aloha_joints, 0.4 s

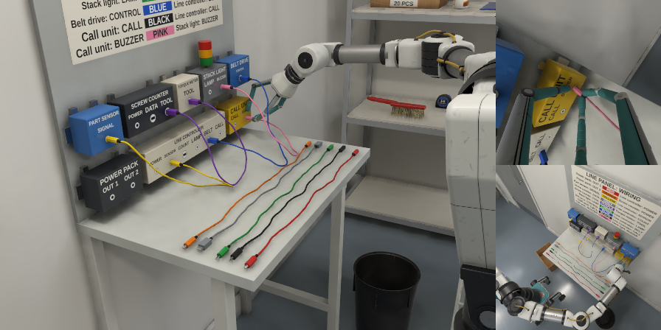R joints 93 61 -91 61 -88 39 -2, 836 -492 74, 72 2 -70, -70 -1 -72, 22, tips 0 -25 200, 9 11 198, -6 13 199. Torso joints 245. Base. Camera -56 759 584, 54 -73 -41, -81 -58 -4
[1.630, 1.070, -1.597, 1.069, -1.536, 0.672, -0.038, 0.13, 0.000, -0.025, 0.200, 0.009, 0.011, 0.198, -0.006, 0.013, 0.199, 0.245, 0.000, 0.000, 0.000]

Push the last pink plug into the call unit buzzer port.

[1.621, 1.057, -1.590, 1.054, -1.529, 0.648, -0.055, 0.05, 0.000, -0.022, 0.200, 0.005, 0.005, 0.197, -0.004, 0.005, 0.197, 0.245, 0.000, 0.000, 0.000]
